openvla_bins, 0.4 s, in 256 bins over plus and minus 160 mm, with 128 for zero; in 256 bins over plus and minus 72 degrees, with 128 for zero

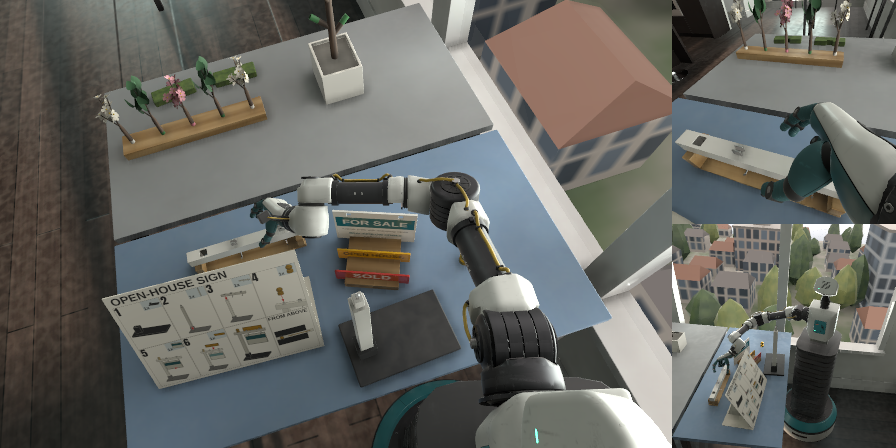R -198 12 1164, -53 54 65, -28 -84 47, 74, tips 15 2 125, 23 91 125, 6 91 126, -10 40 66, -22 39 59. Base. Camera 1891, -9 -46 -88

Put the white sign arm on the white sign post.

123 130 128 127 125 131 195 128 128 128 128 128 128 128 128 128 128 128 128 128 128 128 128 128 128
